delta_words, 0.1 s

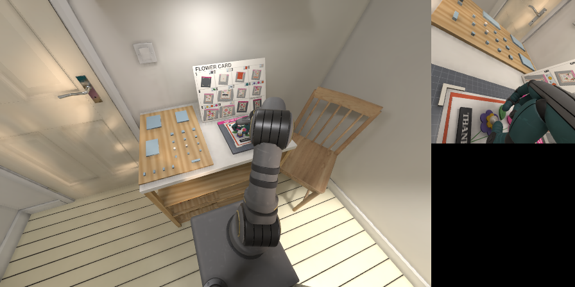R 128 546 533, -4 100 2, -93 -4 36, 11, tips 14 23 91, 14 56 91, 5 37 62. Base. Head -18 50. Camera 578, 0 77 64, 100 0 0

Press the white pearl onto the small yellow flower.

R right 11 down 1 near 5 tipnear 2 tipright 5 open 1t500499500i501501500m500500500 B500500500 E501500
